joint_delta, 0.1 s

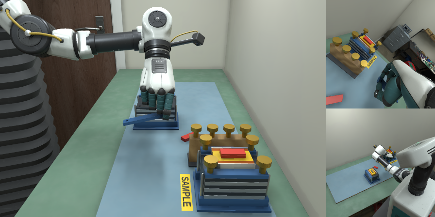R joints 31 22 61 -18 -96 90, 462 -527 121, -3 2 -100, -25 -97 -1, 6, tips 19 32 107, 18 61 108, 7 45 63, -10 42 56, -22 41 51. Torso joints 449. Base. Camera 286 -1059 398, 28 87 -41, 95 -32 -1

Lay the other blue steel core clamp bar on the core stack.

R544447491459449504494t501519489i504481488m500500500r500500500l500500500 B500500500
